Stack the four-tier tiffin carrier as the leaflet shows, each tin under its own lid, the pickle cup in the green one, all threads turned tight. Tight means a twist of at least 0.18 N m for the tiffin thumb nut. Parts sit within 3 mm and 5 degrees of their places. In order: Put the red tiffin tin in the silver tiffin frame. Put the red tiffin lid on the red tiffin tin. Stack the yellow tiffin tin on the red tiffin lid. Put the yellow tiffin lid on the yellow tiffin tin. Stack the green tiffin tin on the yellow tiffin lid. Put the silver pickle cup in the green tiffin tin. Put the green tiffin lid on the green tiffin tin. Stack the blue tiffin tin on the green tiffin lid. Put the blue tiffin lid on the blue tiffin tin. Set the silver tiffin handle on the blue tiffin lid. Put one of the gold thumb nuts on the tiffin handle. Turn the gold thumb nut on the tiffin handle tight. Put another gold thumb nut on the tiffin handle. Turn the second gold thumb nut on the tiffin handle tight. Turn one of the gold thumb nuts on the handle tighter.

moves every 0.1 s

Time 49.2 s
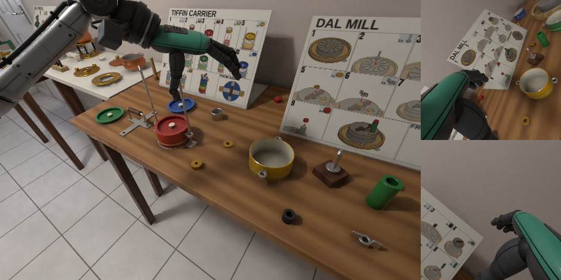C541 R627506301518585550528447580096t515488623i521606624m504606625r487607622l472604602e623543203 L494546346523597511404525485096t515520618i521386620m504386621r487385617l472388597e401542294 E520528

L521531489498518506500
L522528489498518506500
L524524488499518505500
L530523484500519502500
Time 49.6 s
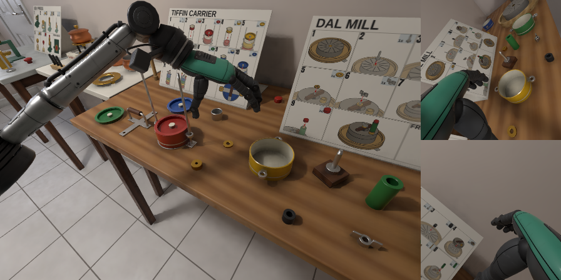C541 R627506301518585550528447580096t515488623i521606624m504606625r487607622l472604602e623543203 L504560340516599503402515515096t515520618i521386620m504386621r487385617l472388597e412547300 E520528

L535522480500519500500e527510511
L536519479501518499500e528508510
L534513480501517498500e528507509
L528507484500513498500
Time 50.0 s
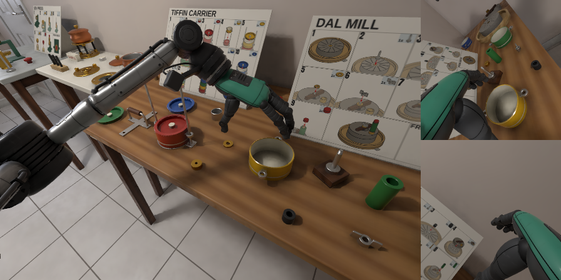C541 R627506301518585550528447580096t515488623i521606624m504606625r487607622l472604602e623543203 L517567333517599500409516538096t515520618i521386620m504386621r487385617l472388597e424551304 E520528

L519504489500509498500
L509501495
L502500498
L500499500500500500500
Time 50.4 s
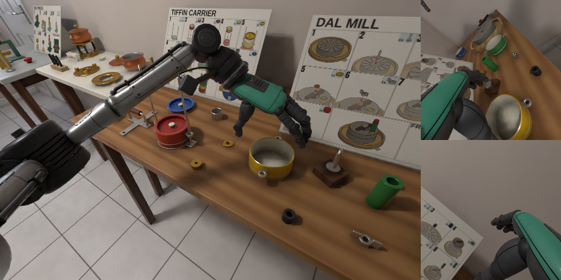C541 R627506301518585550528447580096t515488623i521606624m504606625r487607622l472604602e623542203 L525569328518598498414517548096t515520618i521386620m504386621r487385617l472388597e428552306 E520528

hold
hold
L502506500502500503500
L504513500504499507500
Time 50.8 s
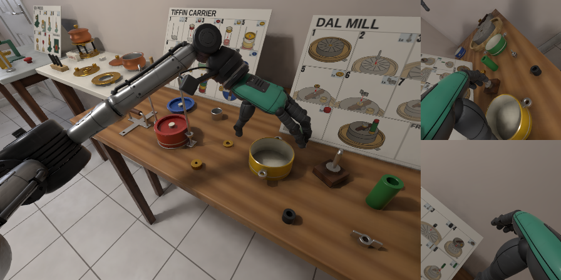C541 R627506301518585550528447580096t515488623i521606624m504606625r487607622l472604602e623543203 L525570329517599499414515549096t515520618i521386620m504386621r487385617l472388597e429552306 E520528

L506518500506499510500
L506519500506499510500
L504519500504499506500
L502517500502500503500
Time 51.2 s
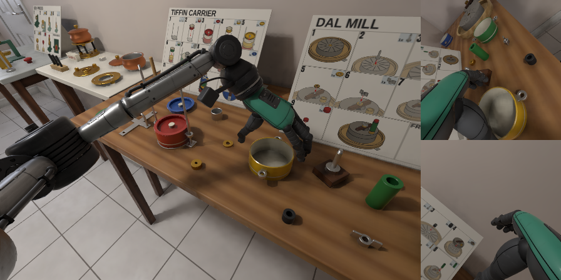C541 R627506301518585550528447580096t515488623i521606624m504606625r487607622l472604602e623543203 L526578329504600506412501548096t515520618i521386620m504386621r487385617l472388597e433551307 E520528

L500516500
L500514500
L500509500
hold
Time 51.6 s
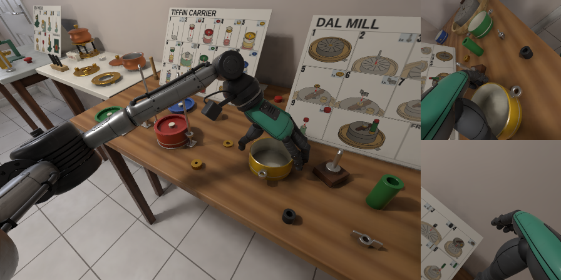C541 R627506301518585550528447580096t515488623i521606624m504606625r487607622l472604602e623542203 L527584329503600506412499548096t515520618i521386620m504386621r487385617l472388597e433554306 E520528

hold
hold
Lt500497502i500506503m500505503r500505503l500510507
hold
Lt500497502i500505503m500505503r500506503
